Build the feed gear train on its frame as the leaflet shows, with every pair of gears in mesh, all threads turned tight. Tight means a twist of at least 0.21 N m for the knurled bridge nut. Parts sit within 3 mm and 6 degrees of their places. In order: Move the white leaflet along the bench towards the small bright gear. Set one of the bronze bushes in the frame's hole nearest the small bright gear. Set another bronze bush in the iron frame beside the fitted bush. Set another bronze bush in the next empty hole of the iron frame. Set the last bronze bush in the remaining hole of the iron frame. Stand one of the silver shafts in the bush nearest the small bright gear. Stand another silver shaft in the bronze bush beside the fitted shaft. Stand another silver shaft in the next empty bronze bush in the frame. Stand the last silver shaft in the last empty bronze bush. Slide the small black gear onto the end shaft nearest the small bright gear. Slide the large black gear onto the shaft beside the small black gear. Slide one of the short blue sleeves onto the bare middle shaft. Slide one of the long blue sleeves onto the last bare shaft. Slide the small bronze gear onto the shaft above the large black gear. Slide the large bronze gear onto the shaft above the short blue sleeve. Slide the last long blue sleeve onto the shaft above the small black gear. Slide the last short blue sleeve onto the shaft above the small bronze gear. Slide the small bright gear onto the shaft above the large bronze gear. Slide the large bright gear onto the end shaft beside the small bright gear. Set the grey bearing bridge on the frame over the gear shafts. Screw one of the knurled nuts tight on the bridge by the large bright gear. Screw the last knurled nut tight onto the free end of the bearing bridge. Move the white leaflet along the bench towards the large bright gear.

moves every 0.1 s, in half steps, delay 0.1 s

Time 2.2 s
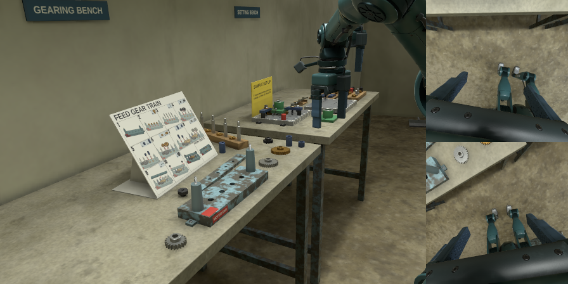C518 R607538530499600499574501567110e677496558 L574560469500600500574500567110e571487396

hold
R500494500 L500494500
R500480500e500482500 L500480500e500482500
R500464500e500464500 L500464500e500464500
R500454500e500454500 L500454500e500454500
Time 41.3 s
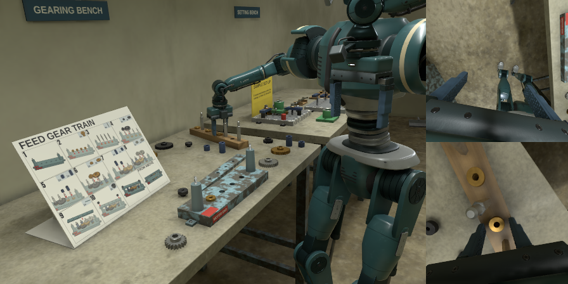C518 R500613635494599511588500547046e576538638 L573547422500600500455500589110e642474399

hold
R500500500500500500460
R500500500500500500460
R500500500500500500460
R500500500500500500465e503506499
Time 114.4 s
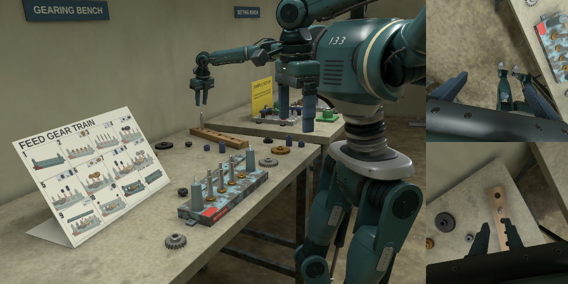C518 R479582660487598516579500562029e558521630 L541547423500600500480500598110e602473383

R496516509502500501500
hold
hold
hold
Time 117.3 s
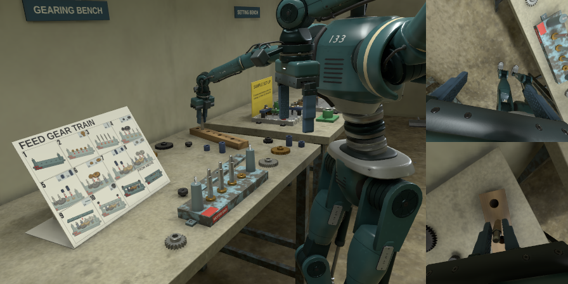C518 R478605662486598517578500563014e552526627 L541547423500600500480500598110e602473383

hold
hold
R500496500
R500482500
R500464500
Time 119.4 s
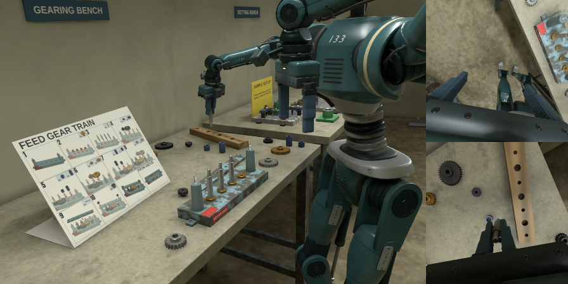C518 R492583607485597516575500566013e567520632 L541547423500600500480500598110e602473383

R525500394498498499500
R525502394
R525502396498498499500e447502483 Le500500500
R525500396500496500500
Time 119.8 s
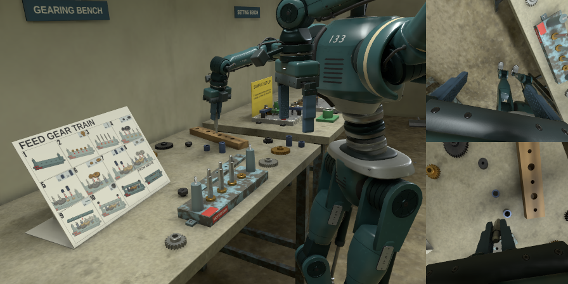C518 R499584582485598516574501567013e559522630 L541547423500600500480500598110e602473383

R523498395
R525502394
R525502394498498499500
R525500396e417502445
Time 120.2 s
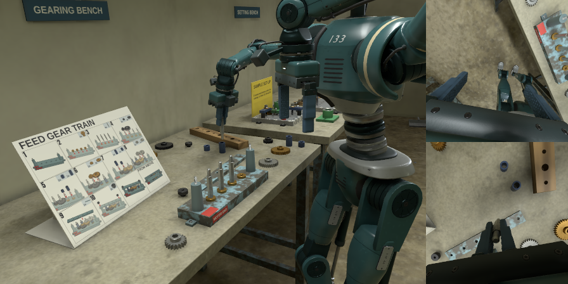C518 R504584561485598515573500569013e542523622 L541547423500600500480500598110e602473383

R525500396500498500500e414502435
R523500395500496500500e415506423
R525502396e421506419
R525502396
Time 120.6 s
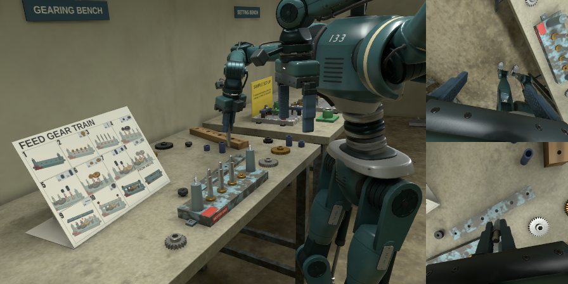C518 R509584539485598515571500570013e524523606 L541547423500600500480500598110e601472383

R525500396500498500500
R523500395
R523504406498498499500
R518508423498496499500
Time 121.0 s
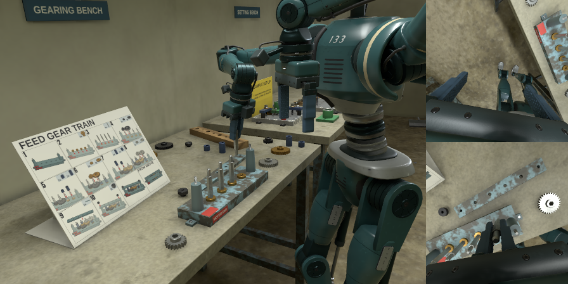C518 R515585517485598515571500571013e512526584 L541547423500600500480500598110e602473383

R511516451
R504520474
R502514490
hold
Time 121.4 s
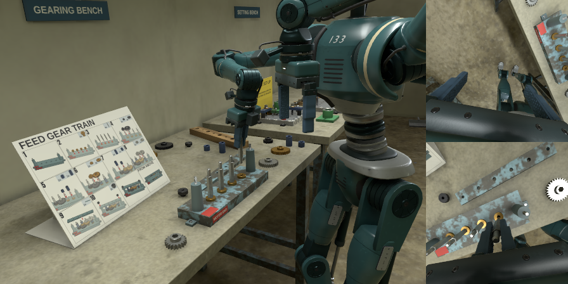C518 R516588510485598514570500572013e510528576 L541547423500600500480500598110e602473383

R500500500
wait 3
R500500500
hold
hold
R502522501
R501542503
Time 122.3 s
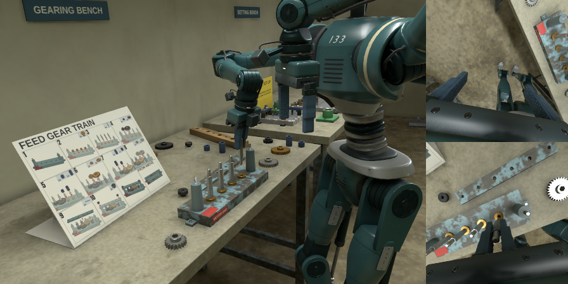C518 R516590510485598514570500572013e510529576 L541547423500600500480500598110e602473383

R501542503499500502500
R499532502
R500526500
R500520500
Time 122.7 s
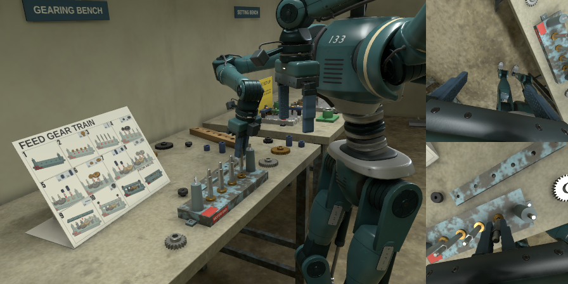C518 R516597510484598514570501572013e510533576 L541547423500600500480500598110e602473383

R500512500
hold
hold
hold
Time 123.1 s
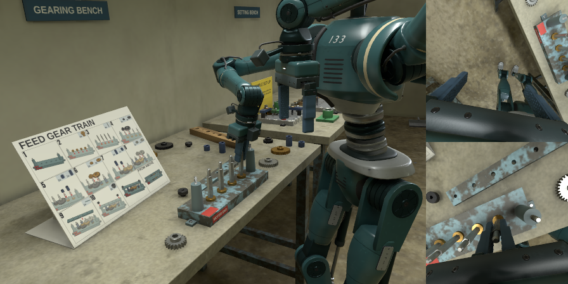C518 R516600510484598514570501572013e510534576 L541547423500600500480500598110e602473383

R500512500
R500524500
R503520499
R501508498500500500512
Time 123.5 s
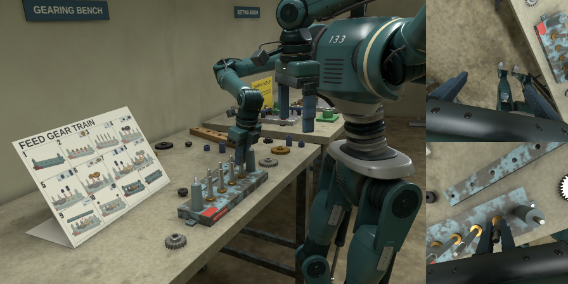C518 R516603510484598514570501572013e511536576 L541547423500600500480500598110e602473383

R500502500
hold
hold
R500498500
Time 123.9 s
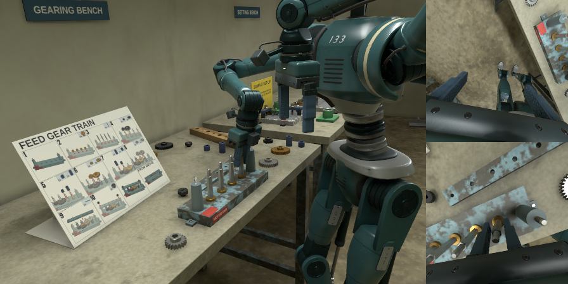C518 R516603510484598514570501572025e511536575 L541547423500600500480500598110e602473383

R500482500
R500462500
R500452500
R500450500
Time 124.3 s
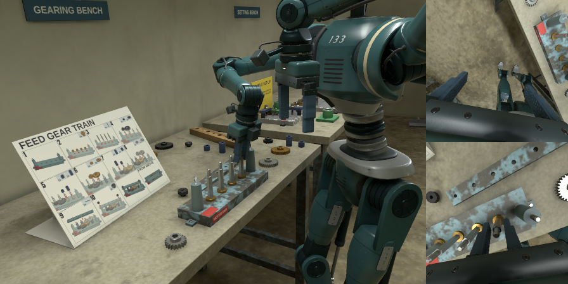C518 R517597510484598514570501572025e510533576 L541547423500600500480500598110e602473383

R500450500
R499450504
R494450519
R492456542499500497518
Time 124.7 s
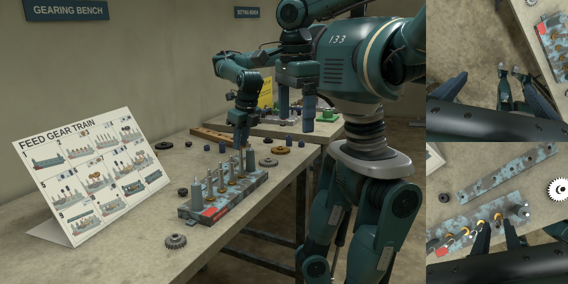C518 R516586512484598514570501572025e510527578 L541547422500600500480500598110e602473383

R486488568496500494500
R482524588493500491500e549498608
R486542600493500491500
R493540603494500493500
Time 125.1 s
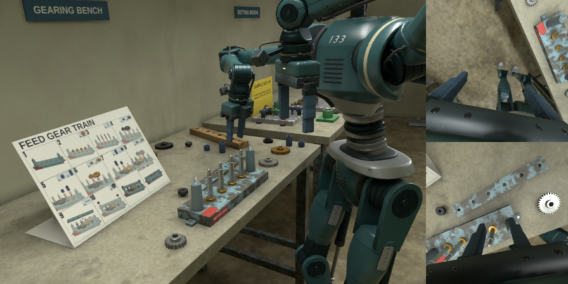C518 R512589532490599509570500572043e520526599 L541547423500600500480500598110e602473383

R510536603494500493500
R524530602496500494500
R537524601497500497500
R545520598497500497500
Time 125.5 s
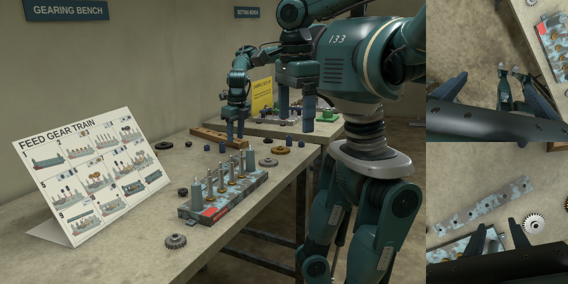C518 R516595551493600506569501572043e540526620 L541547423500600500480500598110e602473383

R552518596
R554516595499502497500
R556514596497502497500
R554514595497500497500
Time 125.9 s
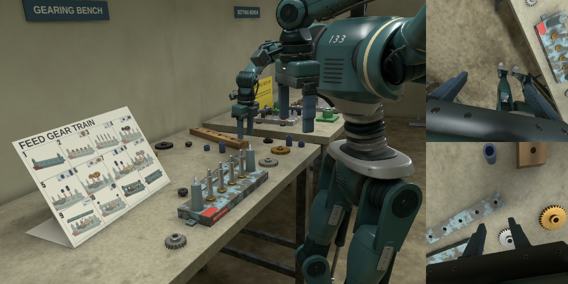C518 R529599575495600504570501572043e567522632 L541547423500600500480500598110e602473383

R556516596499500497500
R554516595500500496500e627470501
R554516595498500495500
R554516595
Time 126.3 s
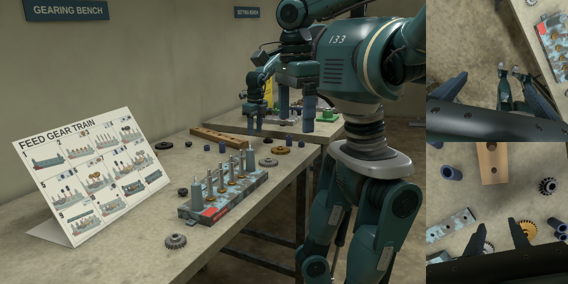C518 R540602596498600502570500572043e595514633 L541547423500600500480500598110e602473383

R556516596499500497500
R553516593497500497500e574466476
R548516584e558478478
R541520570499500497500e536488484
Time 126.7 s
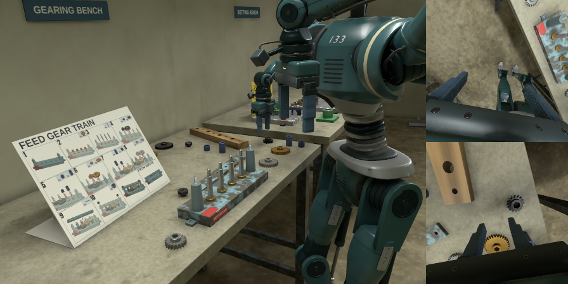C518 R550605613499600501570500572043e611507628 L541547423500600500480500598110e602473383

R527524545
R514524525
R505516509
R501506503500500500500
